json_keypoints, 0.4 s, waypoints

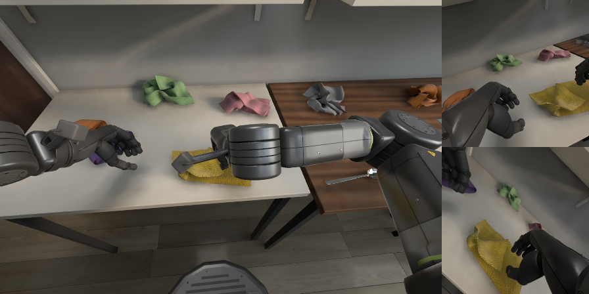R 424 -35 85, 9 1 -100, 98 17 9, 29, tips 15 24 124, 21 68 125, 4 69 125, -12 70 122, -27 72 109. L 429 180 102, 0 -43 -91, -100 0 0, 30, tips 15 -24 124, 21 -69 125, 4 -69 125, -13 -70 122, -27 -72 109. Base. Head -5 42. Camera 162 -6 468, 61 -7 -79, -9 -100 2
{"right": {"points": [413.5, -35.9, 204.6, 400.1, -38.8, 82.9, 448.5, -30.4, 87.3], "thumb": [15.2, 24.5, 124.4], "index": [20.8, 68.5, 125.4], "middle": [3.9, 69.3, 125.3], "ring": [-12.2, 69.8, 121.8], "little": [-27.4, 72.2, 109.5]}, "left": {"points": [428.3, 231.0, 210.8, 403.6, 180.0, 102.0, 453.8, 180.0, 102.3], "thumb": [15.2, -24.3, 124.2], "index": [21.1, -69.5, 125.1], "middle": [3.9, -69.5, 125.3], "ring": [-12.9, -70.3, 122.1], "little": [-27.4, -71.8, 109.1]}, "base": [0.0, 0.0, 0.000], "head": [-0.087, 0.732]}

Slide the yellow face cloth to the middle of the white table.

{"right": {"points": [401.3, -6.0, 187.2, 388.9, -8.8, 65.3, 437.7, 1.1, 70.4], "thumb": [15.3, 23.6, 124.5], "index": [20.7, 68.2, 125.7], "middle": [3.9, 69.2, 125.3], "ring": [-12.2, 69.5, 121.9], "little": [-27.4, 72.0, 109.5]}, "left": {"points": [428.4, 230.9, 210.7, 403.6, 179.9, 102.0, 454.0, 179.9, 102.2], "thumb": [14.9, -23.6, 124.3], "index": [21.1, -69.4, 125.1], "middle": [3.9, -69.3, 125.3], "ring": [-12.9, -70.4, 122.1], "little": [-27.1, -71.7, 108.9]}, "base": [0.0, 0.2, 0.000]}
